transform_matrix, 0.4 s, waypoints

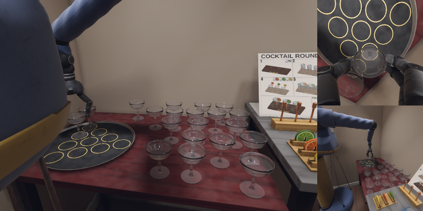R 713 256 111, 0 0 -100, -58 82 0, 80, tips 0 -54 177, 15 49 178, -15 48 178. Camera -13 -315 446, 92 20 -34, 21 -98 -3
matrix: -0.818 -0.575 0.000 0.713 -0.575 0.818 0.001 0.256 -0.001 0.001 -1.000 0.111; gripper: 0.080; thumb: 0.000 -0.054 0.177; index: 0.015 0.049 0.178; middle: -0.015 0.048 0.178

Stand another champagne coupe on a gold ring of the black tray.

matrix: -0.818 -0.575 0.001 0.713 -0.575 0.818 0.000 0.256 -0.001 0.000 -1.000 0.112; gripper: 0.096; thumb: 0.000 -0.064 0.177; index: 0.015 0.061 0.178; middle: -0.015 0.060 0.178
